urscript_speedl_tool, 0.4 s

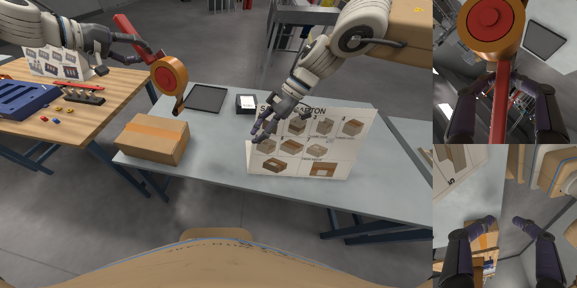R 121 338 295, -45 87 -18, -13 -26 -96, 30, tips 0 -26 146, 0 21 147. L -217 182 486, 65 47 60, -70 68 23, 15, tips 0 15 145, 0 -17 147. Base. Head 0 52. Camera 590, 0 79 61, 100 0 0

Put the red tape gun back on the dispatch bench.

speedl(in_tool([-0.002, 0.001, 0.001, 0.00, 0.00, 0.00]), a=5) # right
rq_move(228) # right
set_thumb([0.000, 0.020, 0.000]) # right
set_index([0.000, -0.015, 0.000]) # right
speedl(in_tool([0.000, 0.002, -0.002, 0.00, 0.00, 0.00]), a=5) # left
rq_move(255) # left
set_thumb([0.000, 0.000, 0.000]) # left
set_index([0.000, 0.000, 0.000]) # left
set_base([0.096, -0.178, -0.358])
set_head([0.00, 0.00])
